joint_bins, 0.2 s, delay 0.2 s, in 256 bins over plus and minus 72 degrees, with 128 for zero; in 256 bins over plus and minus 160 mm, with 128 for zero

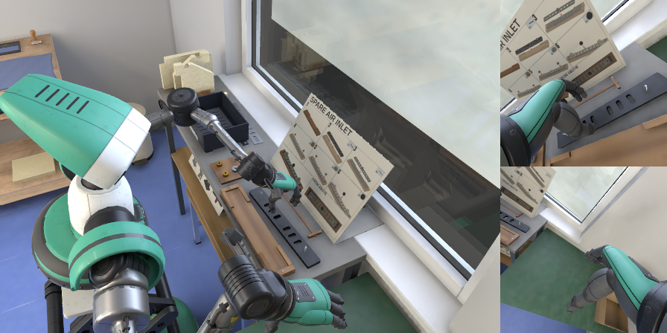R joints -55 82 119 103 96 -107 6, 329 -498 333, 0 0 -100, 100 0 0, 96, tips 15 -12 123, 21 106 124, 4 106 125, -13 107 122, -28 104 102. L joints 108 16 -96 96 61 -84 89, 538 -48 84, 1 0 -100, -99 -10 -1, 58, tips 15 -10 124, 24 -83 126, 7 -83 126, -10 -40 66, -22 -39 60. Torso joints 219. Base. Camera 123 -771 981, 29 69 -67, 92 -39 0

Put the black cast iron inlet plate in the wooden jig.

128 128 128 128 128 128 128 255 128 128 128 128 128 128 128 128 128 128 128 128 128 128 128 126 126 127 127 126 129 130 154 128 128 128 128 128 128 128 128 128 128 128 128 128 128 128 128 128 128 128
